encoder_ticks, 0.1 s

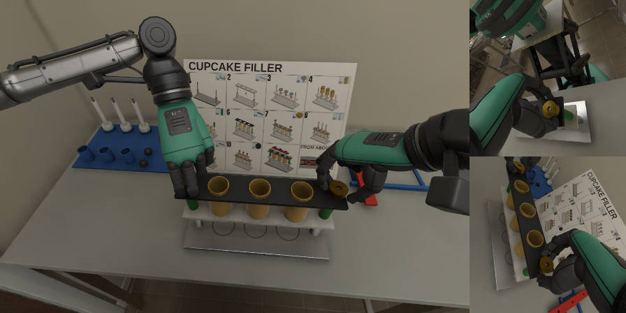R joints 101 73 -96 137 84 -52 12, 369 -116 992, -1 -1 -100, 58 82 -1, 30, tips 14 25 124, 24 70 126, 6 70 126, -10 41 61, -22 40 55. L joints 83 54 -76 110 122 -98 -91, 344 153 992, 0 0 -100, 87 49 0, 30, tips 14 -24 124, 24 -69 125, 6 -68 125, -10 -43 57, -22 -42 51. Torso joints 271. Base. Head 11 43. Camera 123 15 1323, 65 14 -75, 19 -98 -2
3198,2873,954,3604,3002,1453,2181,30,14,25,124,24,70,126,6,70,126,-10,41,61,-22,40,55,2995,2665,1181,3301,3431,929,1011,30,14,-24,124,24,-69,125,6,-68,125,-10,-43,57,-22,-42,51,271,0,0,2048,2170,2535

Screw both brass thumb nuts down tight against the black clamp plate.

3205,2836,952,3501,3263,1431,1757,34,14,23,124,24,72,126,6,71,126,-10,41,60,-21,40,55,2985,2767,1192,3367,3435,1081,1196,34,15,-22,124,24,-70,125,7,-71,125,-10,-43,57,-22,-42,52,268,0,0,2048,2170,2535
